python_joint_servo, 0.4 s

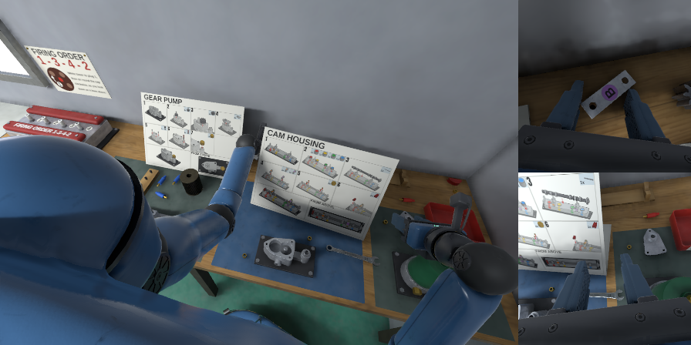R joints -2 7 140 15 -102 168, 512 -143 244, 66 27 -70, 39 -92 1, 42. L joints 18 28 65 18 -55 152, 727 366 27, 67 -6 -74, -8 -100 0, 55. Torso joints 699. Base. Camera 95 39 768, 54 32 -78, 51 -86 0
right.servo_j([-0.040, 0.116, 2.440, 0.257, -1.786, 2.935])
right.gripper.move(0.042)
left.servo_j([0.317, 0.494, 1.138, 0.323, -0.964, 2.649])
left.gripper.move(0.055)
torso.move(0.699)
base.move(0.000, 0.000, 0.000)

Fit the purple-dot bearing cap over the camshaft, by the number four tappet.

left.servo_j([0.319, 0.478, 1.165, 0.322, -0.975, 2.651])
left.gripper.move(0.039)
